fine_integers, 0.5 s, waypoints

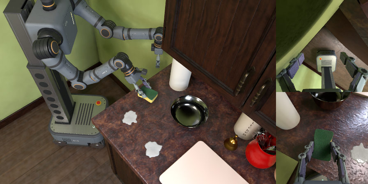R 562 -247 969, 57 -22 -79, -36 -93 0, 51. L 623 76 863, 0 0 -100, 0 -100 0, 106. Camera 590 -1073 2110, -5 58 -81, 100 8 -1
56227,-24725,96877,28197,-5220,9638,5057,62336,7565,86283,-31399,2,32,10600

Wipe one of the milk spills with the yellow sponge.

55699,-25772,96861,27873,-6043,9520,4399,62324,7532,86293,-31400,4,12,10600
